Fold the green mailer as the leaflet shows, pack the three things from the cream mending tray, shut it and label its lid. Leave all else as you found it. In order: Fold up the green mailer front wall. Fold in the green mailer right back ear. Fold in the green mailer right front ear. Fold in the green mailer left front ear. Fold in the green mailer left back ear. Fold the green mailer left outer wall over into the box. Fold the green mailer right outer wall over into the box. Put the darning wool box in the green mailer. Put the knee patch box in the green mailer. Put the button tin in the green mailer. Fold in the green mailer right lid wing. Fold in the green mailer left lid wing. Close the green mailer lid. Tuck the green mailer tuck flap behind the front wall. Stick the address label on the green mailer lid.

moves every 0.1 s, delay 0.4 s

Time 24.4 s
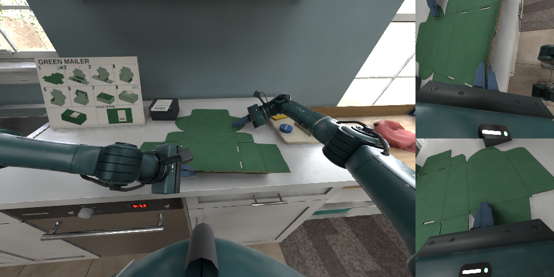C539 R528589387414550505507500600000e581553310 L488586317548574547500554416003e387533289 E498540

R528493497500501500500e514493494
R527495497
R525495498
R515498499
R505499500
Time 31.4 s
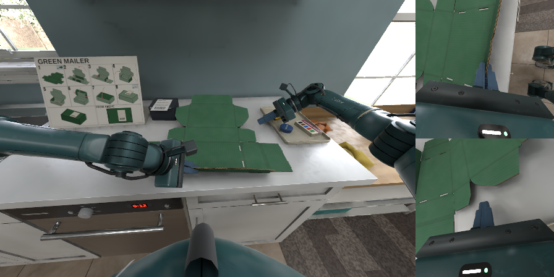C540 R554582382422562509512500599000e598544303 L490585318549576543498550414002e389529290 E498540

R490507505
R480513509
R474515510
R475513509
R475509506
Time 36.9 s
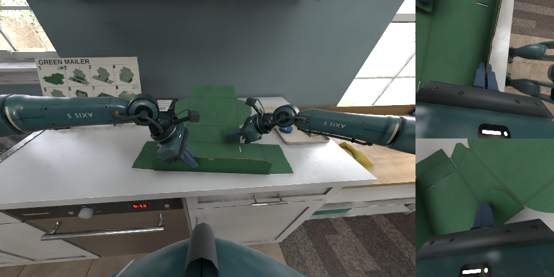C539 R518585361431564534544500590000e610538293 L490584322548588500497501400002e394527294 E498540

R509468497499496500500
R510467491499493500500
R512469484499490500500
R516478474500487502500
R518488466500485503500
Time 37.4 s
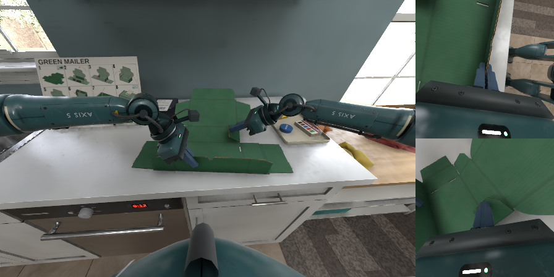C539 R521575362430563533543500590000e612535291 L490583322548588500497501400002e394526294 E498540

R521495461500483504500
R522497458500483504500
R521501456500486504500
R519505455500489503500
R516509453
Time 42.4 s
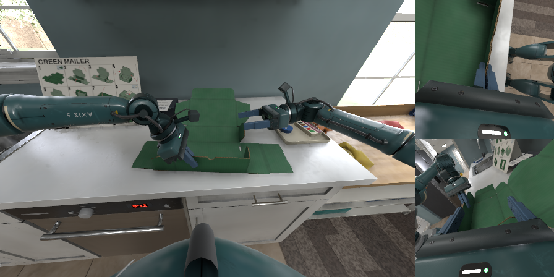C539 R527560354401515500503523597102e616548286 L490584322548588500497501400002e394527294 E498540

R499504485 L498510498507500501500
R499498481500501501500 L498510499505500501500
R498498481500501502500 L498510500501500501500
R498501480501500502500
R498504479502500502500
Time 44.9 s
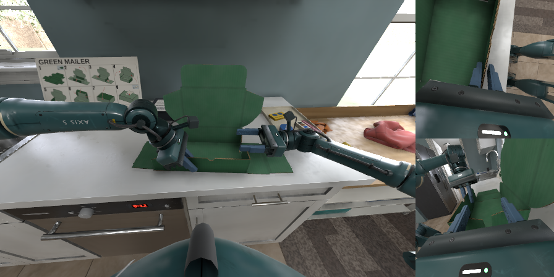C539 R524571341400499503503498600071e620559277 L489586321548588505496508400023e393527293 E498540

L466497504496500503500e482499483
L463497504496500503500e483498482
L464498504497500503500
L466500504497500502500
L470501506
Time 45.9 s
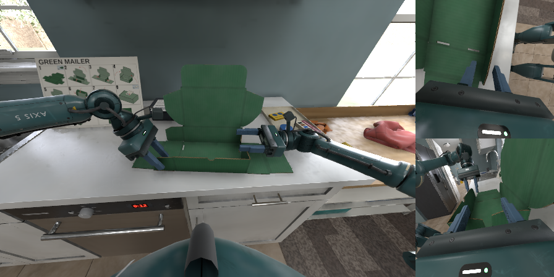C539 R524571341400499503503498600071e620559277 L462583324543590498496500400037e380528279 E498540

hold
L501501502
L502502503
hold
hold
hold
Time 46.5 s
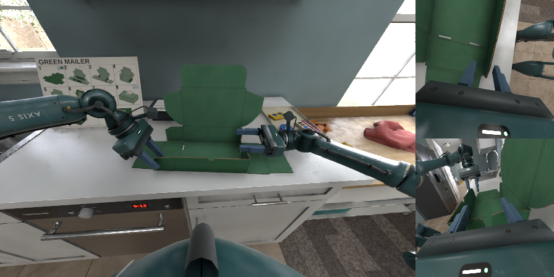C539 R524571341400499503503498600071e620559277 L461583324542591498496500400037e379528279 E498540

R502516498499500497496 L501499512
R502517497 L502499523
R502516496 L506499528
L510498526
L515498523
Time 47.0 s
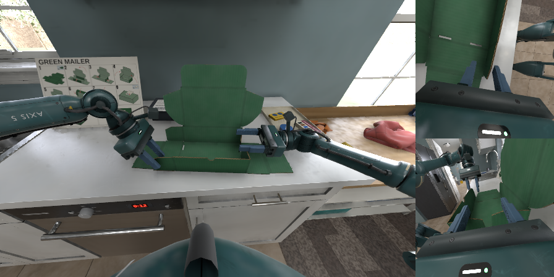C539 R524571341400499503504498600071e620559277 L461583325542591498496500400037e379528279 E498540

R501515496 L519499519e518494517
L523499514
L526499508
L527500501
L526501495
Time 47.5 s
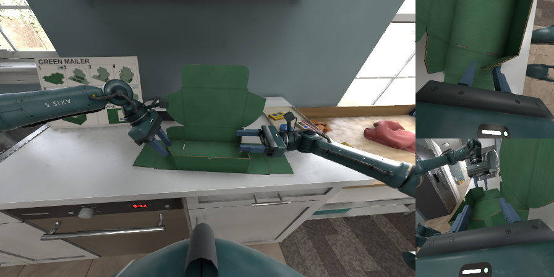C539 R524571340400500504504499600065e620559277 L466582338542591498496499400038e387528287 E498540

L525501489
L521502485
L516502481
L511502480
L506502486
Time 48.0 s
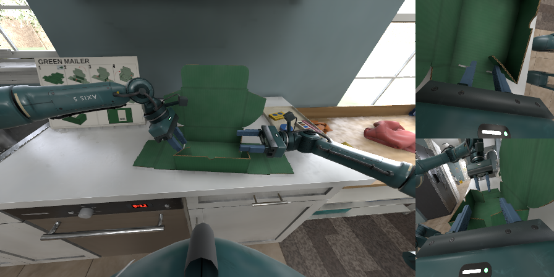C540 R524571340400500504504499600065e620559277 L481582338542591498496500400037e396526295 E498540

L502500496
L498491507
L495480514500500499463
L493475513500500497500
L491476509500501494500
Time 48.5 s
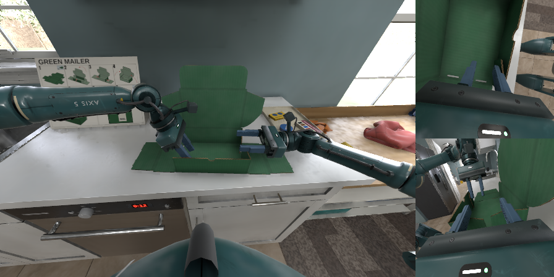C539 R524571340400500503503499600065e620559277 L485582331542591499496500400037e397525295 E498540

L483480508505505491500e481502485
L475484509511510488500
L468492510516514487500
L463500511519517487500
L461504512520519486500
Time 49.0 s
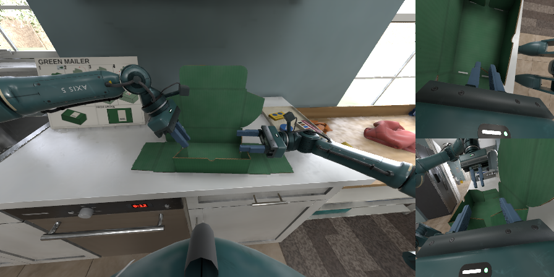C539 R524571340400500503503499600065e620559277 L482572335548588499495502400015e395524294 E498540

L461505515520518487500
L465510523517515489500
L470516531513511492500
L477521538507506496500
L486523543
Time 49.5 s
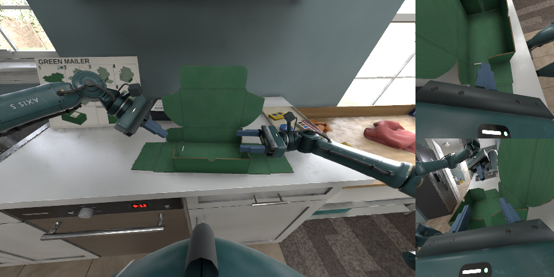C539 R524571340400500504504499600065e620559277 L461569342571570508470540414000e377536277 E498540

L498522544e527507532
L509520541e531505533
L519513527e525502525
L526507513
L529502503
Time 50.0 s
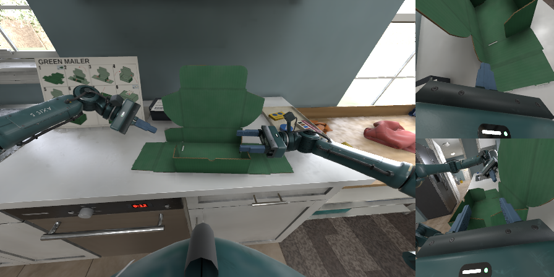C539 R524571340400500504504499600065e620559277 L450579362577563508465553423000e384544286 E498540

L527501497
L514501488502501501500
L501501480505502503500
L497500477513506507500
L501500478521510512500
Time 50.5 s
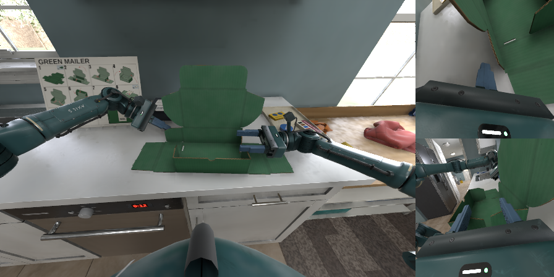C539 R524571340400500504504498600065e620559277 L461583368577563508465553423000e392545293 E498540

L506499481525512514500
L509499483525512514500
L512500486524512514500
L515499487525512514500
L518500490525512514500e499489499
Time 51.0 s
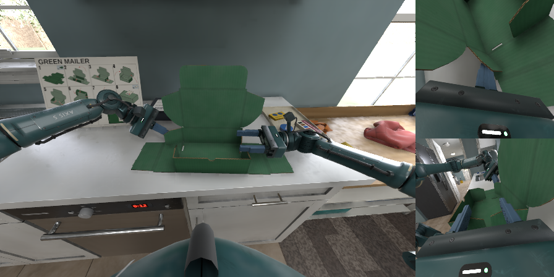C539 R524571340400500504504499600065e620559277 L464582357568571519447565446000e383542285 E498540

L520500492524512514500
L524500497522511513500
L527500501519509511500
L527501508512506506500
L525502514
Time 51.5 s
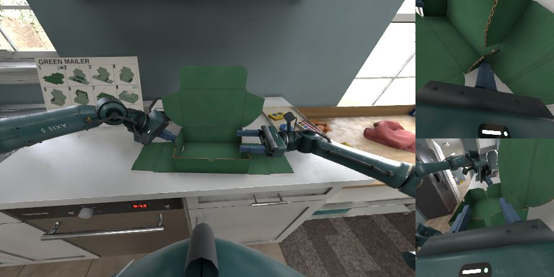C539 R524572340400500503503499600065e620559277 L471582350556574537425564487000e381538282 E498540

L520503520500500500500
L515502521
L509501515
L503501507
hold
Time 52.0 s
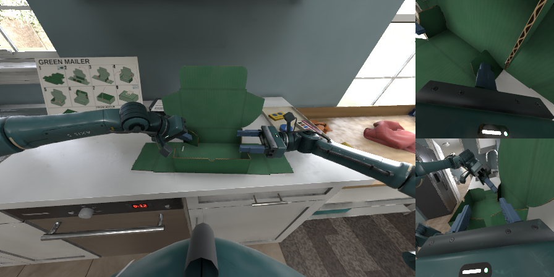C539 R524572340400500504504498600065e620559277 L485583355552571548417555510000e390537292 E498540

hold
R501515497 L497490492
L493479482500500501500
L488474477497501504500
L483474479494503509500
L475475482490505515500
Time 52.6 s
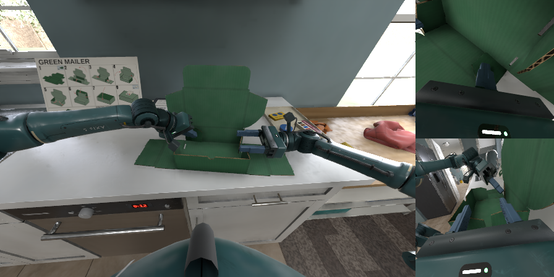C539 R524572340400500504504498600065e620559276 L487582357552571548417555510000e392536294 E498540

L467478485486506520500e502471496
L459485489484506521500e503476497
L453494492484505521500e502483497
L448505496486502517500e497493495
L448513499488500513500e493500493
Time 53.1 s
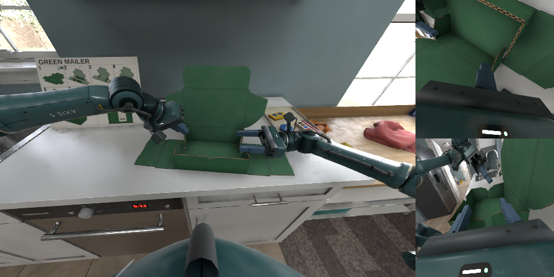C539 R524572340400500504504499600065e620559277 L477569347542583538409541509000e389525289 E498540

L447517500489499511500e491504492
L449518501490498511500e492505493
L452522501491498510500e494505495
L457528501492499509500
L472537501494499506500
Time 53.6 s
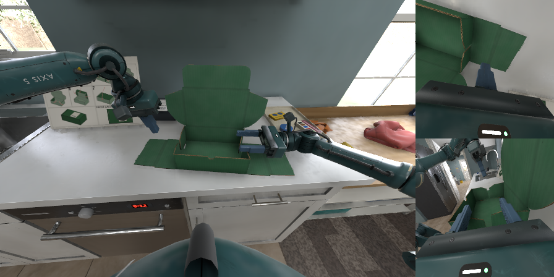C539 R524571340400500504504499600065e620559276 L454568344517597516402516507000e387521287 E498540

L488542501497500503500
L497534501
L500523501500500501500
L501514501
L501510501
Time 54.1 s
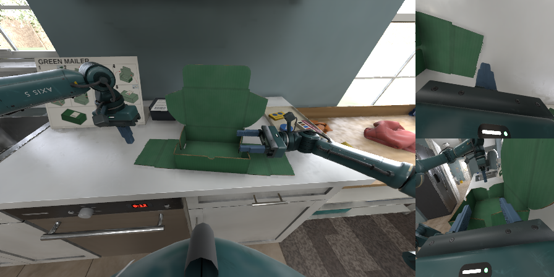C539 R524571340400500504504499600065e620559276 L430584344501600500400501504000e384527284 E498540

L500506501
L500504501
hold
hold
L504504506500503500500
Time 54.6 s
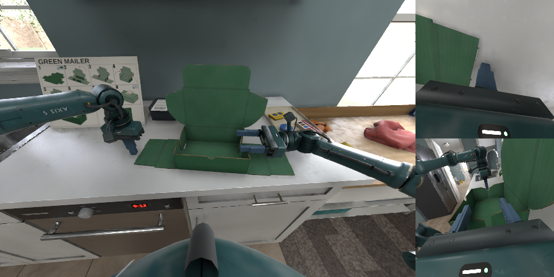C539 R524571340400500504504499600065e620559277 L430593344500600500400500504000e384530285 E498540

L508503510500506500500
L511503512500507500500
L511503509500506500500
R501515498 L510502505
L509502503502501499500
L506502502508500499500
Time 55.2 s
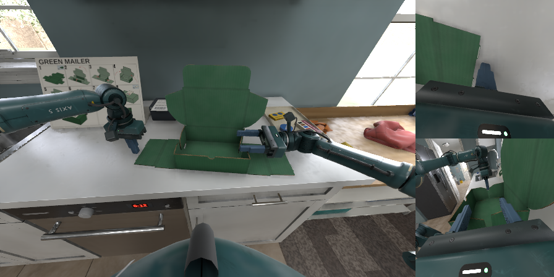C539 R524571340400500504504499600065e620559277 L432593346500600500400500509000e385530287 E498540

L504501501514500498500
L504501501517501497500
L504501501516500496500
L504501501511494495500e490499487
L504500501505488493500e494499492
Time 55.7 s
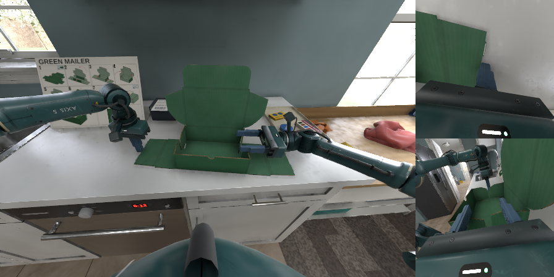C539 R524571340400500504504499600065e620559277 L434593347500599510401499513000e385530286 E498540

L504496501504491487500
L505491501505497481500
L509486501505506480500
L512485500503514484500
L515485500502514489500
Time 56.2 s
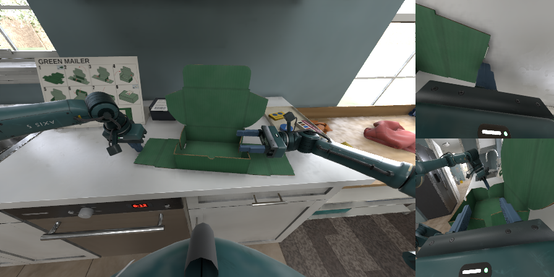C539 R524571340400500504504499600065e620559277 L434592347505596528400505502000e380530279 E498540

L516486499500510492510
L517487499500506494507
L517487500499503497508
L517487500
R502514499499500498500 L518487499498501499516
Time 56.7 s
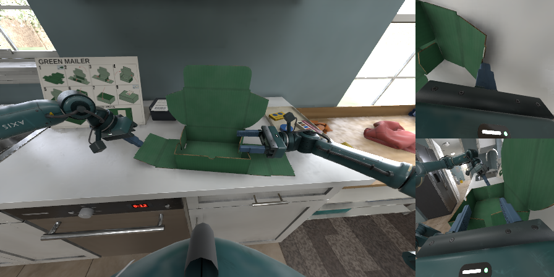C539 R524572340400500503503498600065e620559277 L439584347536588530407532518001e374534271 E498540

L517488500497501500500
L515488500496500501518
L513489500496499502500
L511490500496499502500
L512491500495500503500
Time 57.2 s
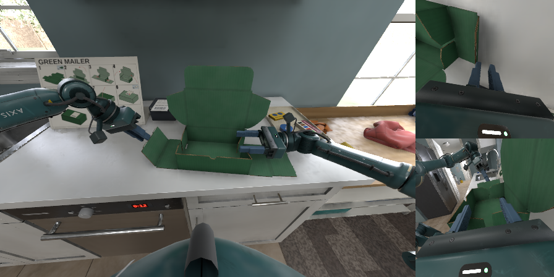C539 R524572339400500503503499600065e620559277 L446577347539588527408535520024e376531275 E498540

L513492500495499503506
L516491500495499504500e513486513
L517491500496499505516
L518493499496499506500
L518495499496499506516
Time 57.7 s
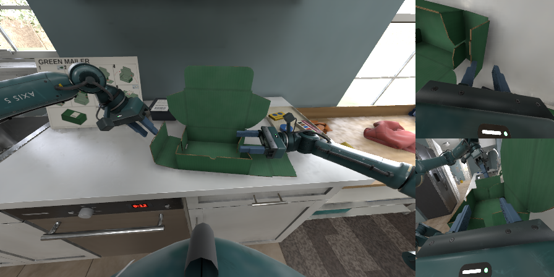C539 R524572339400500503503499600065e620559277 L451572346536591520407533517040e380528280 E498540

L518497499497499505500
L518498499497499505504
L520500499496499506500
L524502499496499507500
L526505499497499508500
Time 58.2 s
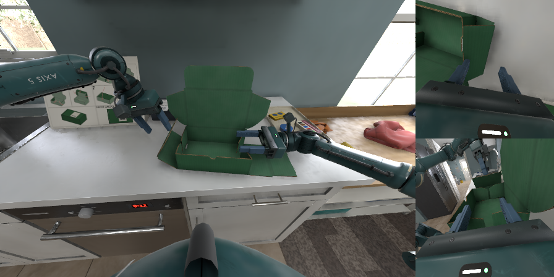C539 R524572339400500503503499600065e620559277 L461567345525596514404524512066e390521289 E498540

L526508499499499509500
L524511499502499509500
L521514500506499508500
L516516503509499506500
L511516506512499504497e509496503
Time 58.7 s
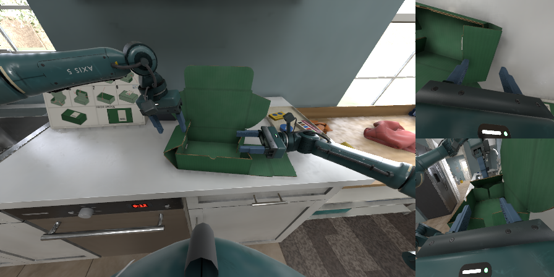C539 R524572340400500503503499600065e620559277 L471568344514599509401513510069e400517296 E498540

L506516510514499501500e502497500
L502515511515499499492
L498516511517500499500
L496516509517500499491
L493518509516500499500
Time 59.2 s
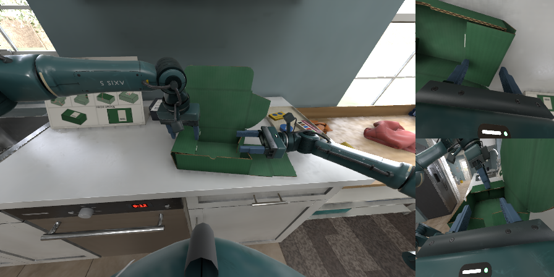C539 R524572340400500503503499600065e620559277 L480576346502596527400500508067e411514301 E498540

L491523510515499500481
L489525511511498502500
L487526511506497504471
L484525511502496505500
L482524511499496507460
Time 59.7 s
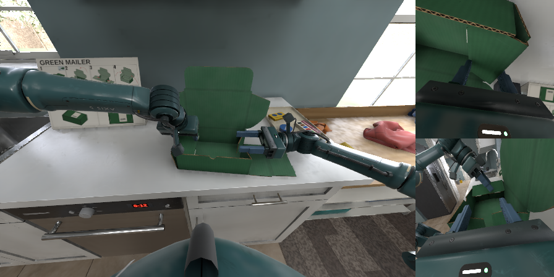C539 R524572340400500504504498600065e620559278 L480579349508584553401503511056e406516300 E498540

L482524510497496508460
L483524510497497509460
L483524510497497509460
L484524510497497510460
L484524510497497510460
